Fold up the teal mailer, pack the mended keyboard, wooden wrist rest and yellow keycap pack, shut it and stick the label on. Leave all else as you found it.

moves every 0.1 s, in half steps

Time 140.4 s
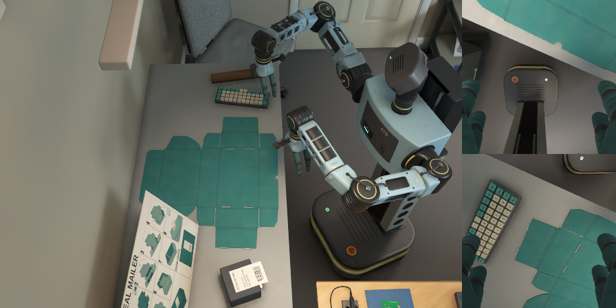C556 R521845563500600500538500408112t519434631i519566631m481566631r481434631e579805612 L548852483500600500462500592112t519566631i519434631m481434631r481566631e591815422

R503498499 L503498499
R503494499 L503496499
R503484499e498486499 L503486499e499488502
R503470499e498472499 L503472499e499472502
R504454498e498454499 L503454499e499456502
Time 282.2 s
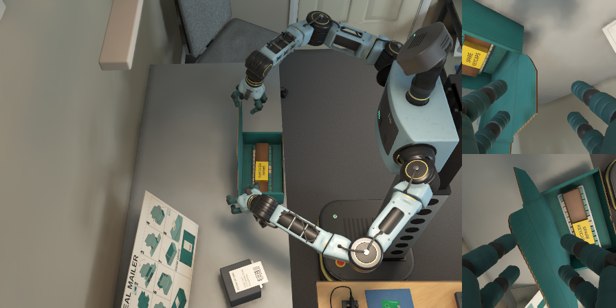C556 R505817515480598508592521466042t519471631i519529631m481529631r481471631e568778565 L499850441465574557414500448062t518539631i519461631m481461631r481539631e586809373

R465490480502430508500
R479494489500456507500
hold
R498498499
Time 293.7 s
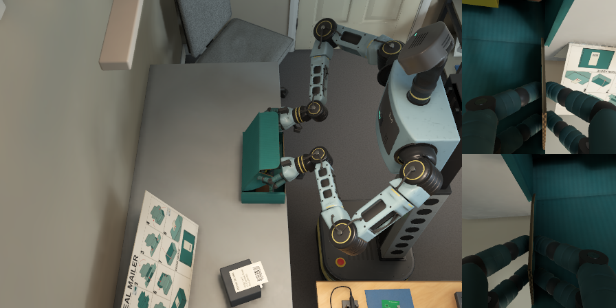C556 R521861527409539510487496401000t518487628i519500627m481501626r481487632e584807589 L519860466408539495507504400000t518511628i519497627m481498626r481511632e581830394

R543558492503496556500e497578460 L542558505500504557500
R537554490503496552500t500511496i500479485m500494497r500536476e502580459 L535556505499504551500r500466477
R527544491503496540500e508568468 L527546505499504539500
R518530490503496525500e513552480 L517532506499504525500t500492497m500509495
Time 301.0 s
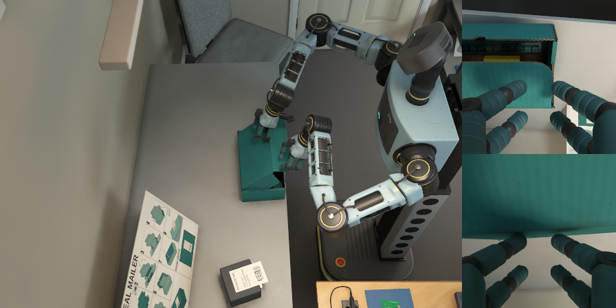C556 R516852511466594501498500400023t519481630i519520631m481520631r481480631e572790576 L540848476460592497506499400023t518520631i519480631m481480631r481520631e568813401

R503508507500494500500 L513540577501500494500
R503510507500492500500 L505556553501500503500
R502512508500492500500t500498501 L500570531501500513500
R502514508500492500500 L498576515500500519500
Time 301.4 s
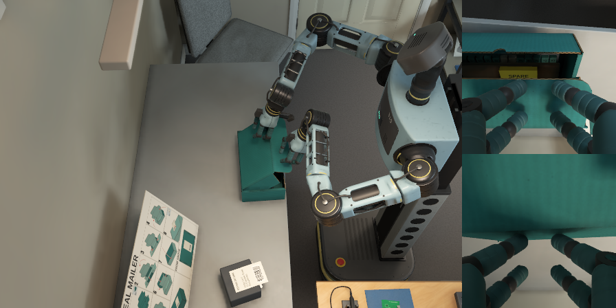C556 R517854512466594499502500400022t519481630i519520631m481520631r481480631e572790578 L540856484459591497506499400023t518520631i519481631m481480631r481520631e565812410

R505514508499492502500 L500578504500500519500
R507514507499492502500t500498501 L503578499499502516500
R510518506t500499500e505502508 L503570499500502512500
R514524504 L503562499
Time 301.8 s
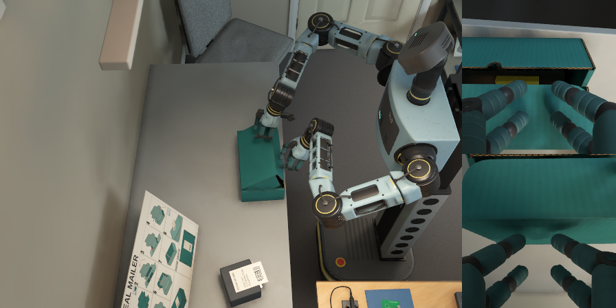C556 R518857513466594498505500400024t519479631i519520631m481520631r481480631e574791579 L541867485451587497505499400023t518520631i519480631m481481631r481520631e567817410

R520528503 L506552499m500498500
R523532500t500501500 L508544498m500497501
R524534499 L517532496
R524534499 L522522495
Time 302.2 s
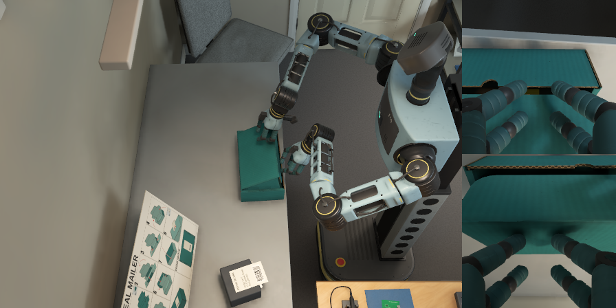C556 R521861513465594498506500400024t519479631i519520631m481520631r481480631e574792581 L542874485451587497505500400023t518520631i519480631m481480631r481520631e568820410

R522534499 L534506488
R519532500t500501500 L541492476499500502500
R522544499 L537486452492506497500m500501500
R525560501 L525486426483512494500e503476446
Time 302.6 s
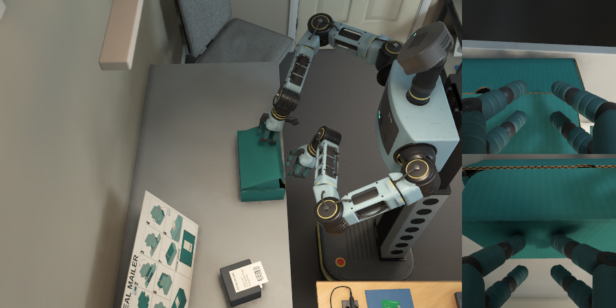C556 R522863513464593497505499400023t518480630i519519630m481520631r481480631e575794581 L548874480451587496504498400023t518520631i519480631m481479631r481520631e569821408

R528578501 L502492395470520491500e506460426
R500500500500500500500i500503502 L498500503500500500500e499500502
R498500503i500504504
Rt502500502i500506505 L500502557
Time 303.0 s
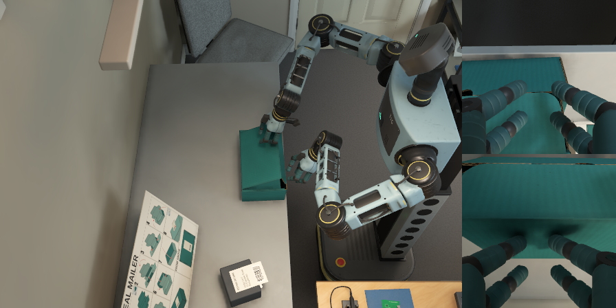C556 R522863513465594497505499400020t518481631i519517630m481520631r481480631e575794581 L548874477451587495502495400023t518520631i519480631m481480631r481520631e570819404

Rt502500501i500506504
Rt502499501i500505503
hold
hold
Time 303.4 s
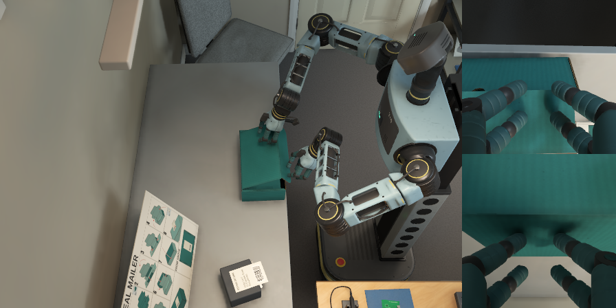C556 R522863513464593497505499400026t520480632i519522633m481520631r481480631e575794581 L548873479451587496503497400023t518520631i519480631m481480631r481520631e570820406

hold
Ri500500499
R501498498t499500500
R501494498i500499499 L498496499502500501500
R500488500500502500500i500498499 L496490502503498502500
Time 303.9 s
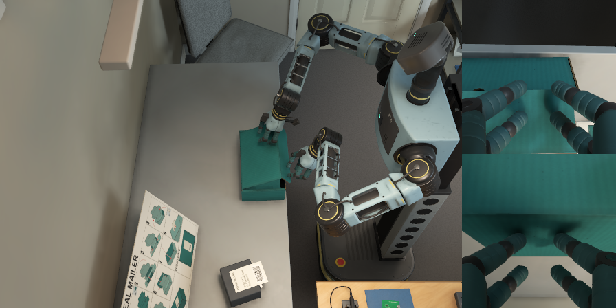C556 R522863513464593497505499400026t519480632i519522632m481520631r481480631e575794581 L548873479451587496503497400023t518520631i519480631m481480631r481520631e570820406

R499480502503504499500t500500499i500498499 L491482506506498501500
R499476502 L488480511506498501500
R499478502 L483484515506500501500
R500484500501502498500 L478494519m500497500
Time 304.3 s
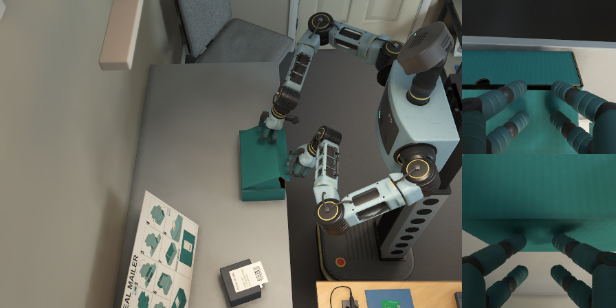C556 R521860514464593499504500400024t519480631i519521631m481520631r481480631e575792581 L546870481450587498503500400023t518520631i519480631m481482631r481520631e569819406

R500490500 L476504520
L477510518m500497500
L480510513m500497500
L485510509
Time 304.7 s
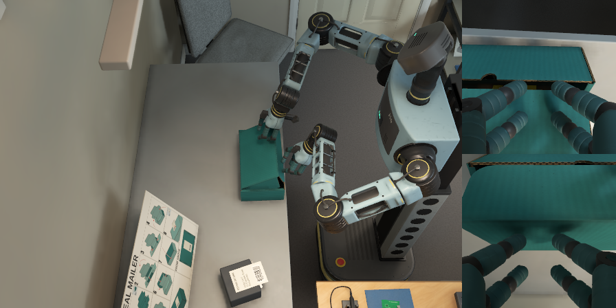C556 R521859514465594499503500400024t519480631i519521631m481520631r481480631e574792581 L542871484450587499503500400023t518520631i519480631m481480630r481521631e569819408

Lm500498501
Lm500498501
hold
Lr500499500
hold
Lm500498501
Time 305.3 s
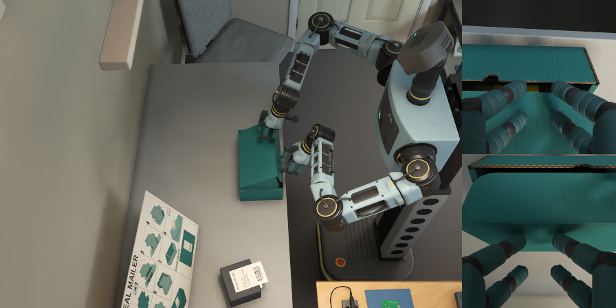C556 R521859514465594499503500400024t519480631i519521631m481520631r481480631e574792581 L541872484450586499503501400023t518520631i519480631m481480630r481520631e568819409

Lm500498502
hold
R500500500
hold
Lm500497501
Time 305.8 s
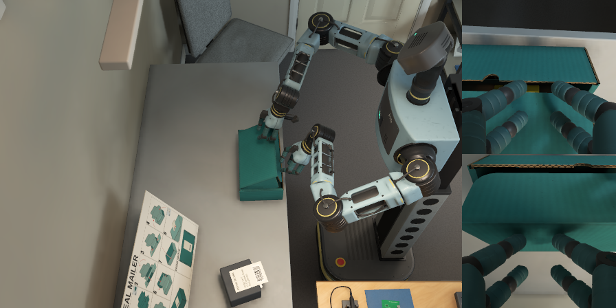C556 R521859514465594499503500400024t519480631i519521631m481520631r481480631e574792581 L541872485450586499503501400023t518520631i519480631m481480631r481520631e569819409

hold
hold
L506496499499500497500
L513490499500500496500
L523478500500502488500
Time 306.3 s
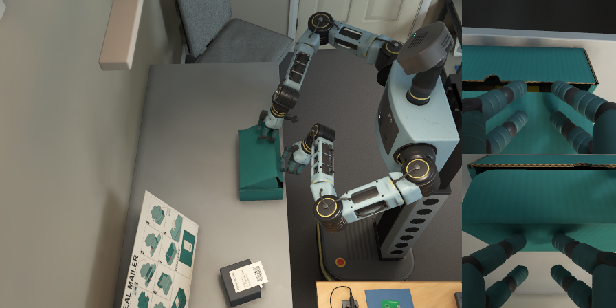C556 R521859514465594499503500400024t519480631i519521631m481520631r481480631e574792581 L542871484451587499503501400023t518520631i519480631m481480631r481520631e568819409

L535468501500502481500
L541462502500502477500m500497500
L544462502500500477500
L542476500500500481500
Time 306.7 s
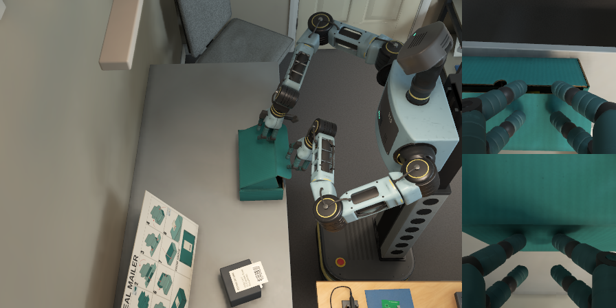C556 R521859514465594499503500400024t519480631i519521631m481520631r481480631e574792581 L548866485461592500502501400023t518520631i519480631m481478632r481520631e568818409

L536496499m500501499
Ri500499500 L520518498499500502500m500502499
L503536499500500512500
L488542500500500523500
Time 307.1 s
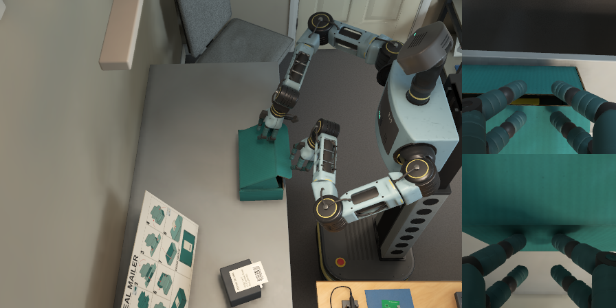C556 R521859514465594499503500400024t519480631i519520631m481520631r481480631e574792581 L551869485461592500502501400023t518520631i519480631m481479631r481520631e568819409

L479544499501500529500m500501500
L472542499499500535500
L468538499499500535500
L463534498499502535500r500501500
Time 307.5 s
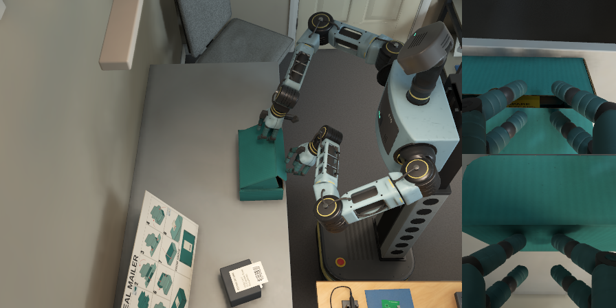C556 R521859514465594499503500400024t519480631i519520631m481520631r481480631e574792581 L546875485445584499502501400023t518520631i519480631m481480631r481520631e569822410

L462528497500502533500e501502506
L466522498500502526500
L473514497500500519500
Lr500501501
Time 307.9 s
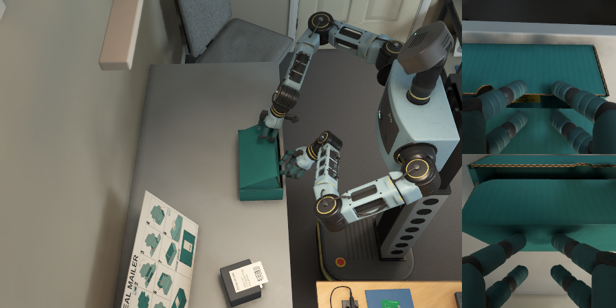C556 R521859514465594499503500400024t519480631i519520631m481520631r481480631e574792581 L540878485434575499502501400023t518520631i519480631m481480631r481520631e570822410

Lm500500501
L498502499501500503500
Ri500500499
hold
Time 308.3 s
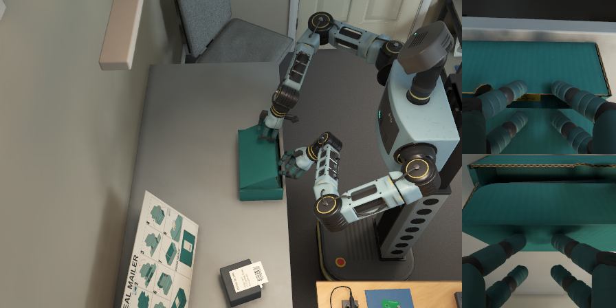C556 R521859514465594499503500400024t519480631i519520631m481520631r481480631e574792581 L540878485432574500502501400023t518520631i519480631m481480631r481520631e570822411

hold
R503502499 L501502498
R504506500i500500501 L501506498
R506512501500502500500t499500501 L504512498
R508518503 L506514499
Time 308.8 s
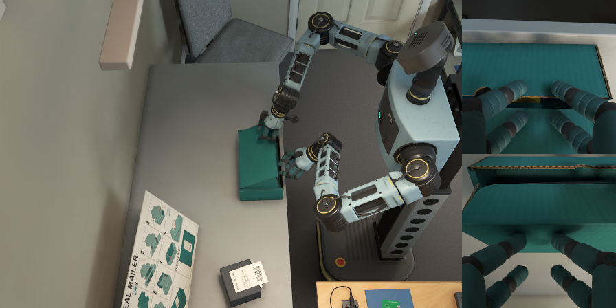C556 R521860514465594499503500400024t519480631i519520631m481520631r481480631e575792581 L540879485432574500502501400023t518520631i519480631m481480632r481520631e570823411

R510522504500504500500 L506512499
R511526502 L508508498r500501500
R513528501 L513500494m500500499
R513528501t501499499 L522492490
